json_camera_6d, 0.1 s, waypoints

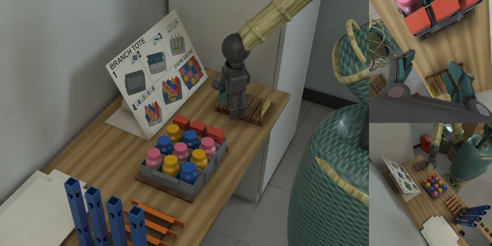R 156 -53 1616, 1 74 68, -33 -63 70, 78. Base. Camera 1187, -1 -74 -67
{"arm": {"position": [0.156, -0.053, 1.616], "rotation": [-0.943, 0.232, -0.238, -0.332, -0.635, 0.698], "gripper": 0.078}, "base": [0.000, 0.000, 0.000]}

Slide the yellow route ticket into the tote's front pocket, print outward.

{"arm": {"position": [0.200, -0.073, 1.638], "rotation": [-0.995, 0.074, -0.068, -0.100, -0.669, 0.736], "gripper": 0.086}, "base": [0.000, 0.000, 0.000]}
